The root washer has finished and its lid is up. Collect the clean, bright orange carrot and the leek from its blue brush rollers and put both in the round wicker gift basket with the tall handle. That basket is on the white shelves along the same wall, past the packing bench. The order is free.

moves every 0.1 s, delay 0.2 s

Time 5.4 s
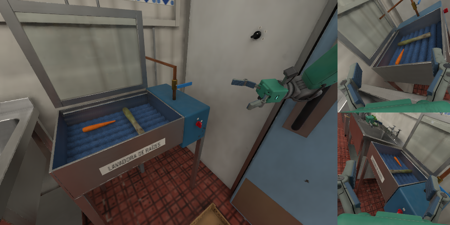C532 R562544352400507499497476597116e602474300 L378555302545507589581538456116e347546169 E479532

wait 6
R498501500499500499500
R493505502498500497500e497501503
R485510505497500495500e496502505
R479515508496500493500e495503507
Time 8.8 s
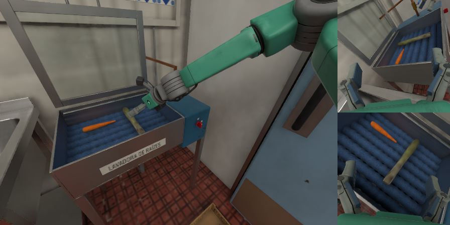C532 R468567368433561543549493587116e575491323 L379555302545507589581538456116e348545169 E479532

hold
hold
hold
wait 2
R502497499
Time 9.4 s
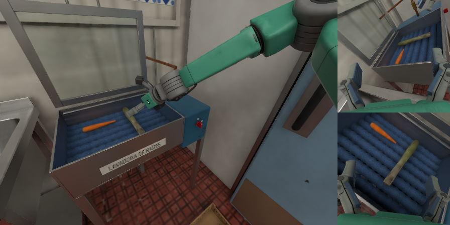C532 R468567368433561543550493587116e575491323 L379555302545507589581538456116e348545169 E479532

hold
hold
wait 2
B503504492
B508511476
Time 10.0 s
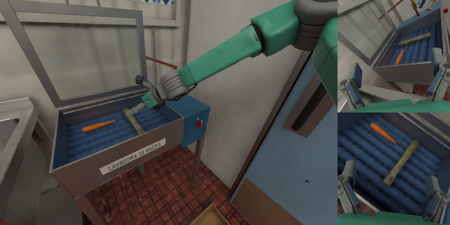C532 R468566367433561543550493587116e575490323 L379555302545507589581538456116e348545169 E479532

R501499500 B515520458
B521527445
B524530439
R497499498 B523528440
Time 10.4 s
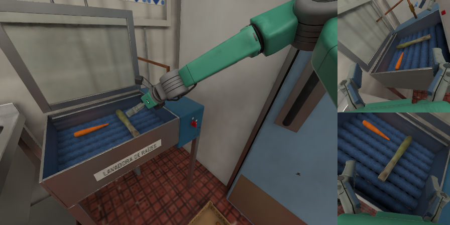C532 R467566367433561543550494587116e573490322 L378554302545507589581539456116e346546169 E479532

B519523449
B513515465
B505506484
hold
